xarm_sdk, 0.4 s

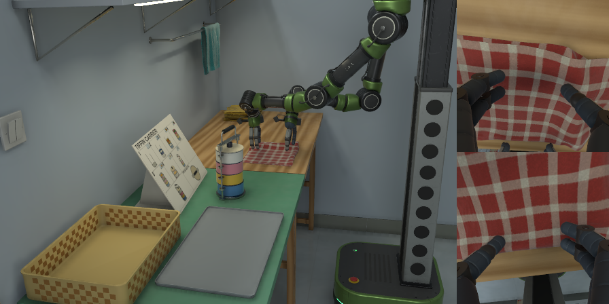R 478 -34 49, 7 0 -100, -7 -100 -1, 70, tips 0 -44 146, 12 43 147, -12 43 147. L 631 -31 50, -8 0 -100, 0 -100 0, 70, tips 0 44 145, 12 -43 147, -12 -43 147. Base. Camera 176 2124 787, 25 -91 -33, -97 -26 -4
right.set_servo_cartesian([477.8, -33.6, 49.0, -179.7, -4.2, -4.1])
right.set_gripper_position(472)
right.move_thumb(0.0, -44.4, 145.6)
right.move_index(11.5, 42.7, 146.7)
right.move_middle(-11.5, 42.9, 146.8)
left.set_servo_cartesian([631.3, -30.7, 49.7, 179.9, 4.7, -0.3])
left.set_gripper_position(473)
left.move_thumb(0.0, 44.5, 145.4)
left.move_index(11.5, -42.6, 146.7)
left.move_middle(-11.5, -42.9, 146.7)
base.move(0.0, 0.0, 0.0)

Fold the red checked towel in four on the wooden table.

right.set_servo_cartesian([482.3, -35.1, 18.1, -179.6, -4.3, -4.1])
right.set_gripper_position(474)
right.move_thumb(0.0, -44.4, 145.8)
right.move_middle(-11.5, 43.3, 146.8)
left.set_servo_cartesian([636.2, -31.5, 17.5, 179.9, 4.6, -0.3])
left.set_gripper_position(474)
left.move_thumb(0.0, 44.6, 145.6)
left.move_index(11.5, -43.0, 146.7)
left.move_middle(-11.5, -43.2, 146.7)
